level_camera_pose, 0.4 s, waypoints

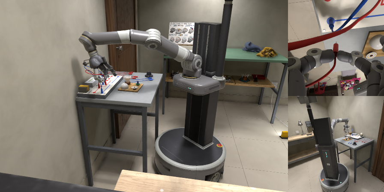R -263 474 1377, 30 95 2, 32 -12 94, 3, tips 0 -15 159, 30 95 176, 0 12 161, -30 95 176. Base. Camera 1396, 0 39 92, 100 1 0
R434618594530595502532488594003t500500500i500500500m500500500r500500500 B500500500

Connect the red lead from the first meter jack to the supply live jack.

R423614596520597490565494576000t500515490m500477485 B501500500
